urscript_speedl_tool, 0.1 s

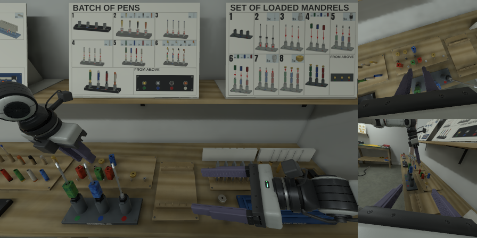R 60 368 259, -89 34 30, 31 0 95, 100. L -301 369 372, 6 93 36, 99 0 -16, 33. Base. Head 4 31. Camera 1368, 0 52 86, 100 0 0

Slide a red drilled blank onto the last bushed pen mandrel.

speedl(in_tool([0.000, 0.000, 0.000, 0.00, 0.00, 0.00]), a=5) # right
rq_move(56) # right
speedl(in_tool([0.004, -0.189, 0.178, -0.16, -0.01, 0.38]), a=5) # left
rq_move(189) # left
set_base([0.000, 0.000, 0.00])
set_head([0.00, 0.00])
